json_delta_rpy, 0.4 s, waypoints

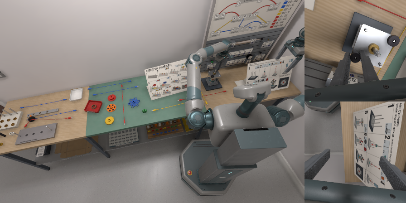R 486 -464 346, 0 0 -100, 100 1 0, 128. L 671 -85 156, 0 0 -100, -62 79 0, 25. Base. Camera -381 449 1192, 58 6 -82, -1 -100 -8

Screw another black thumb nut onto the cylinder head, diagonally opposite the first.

{"right": {"position": {"x": 0.7, "y": -0.4, "z": -0.6}}, "left": {"position": {"x": 3.1, "y": -0.6, "z": 0.0}, "rotation": {"roll": 0.0, "pitch": -0.2, "yaw": -57.3}, "grip": 0.00}, "base": {"forward": 0.2, "left": -0.2, "turn_left": 0.0}}
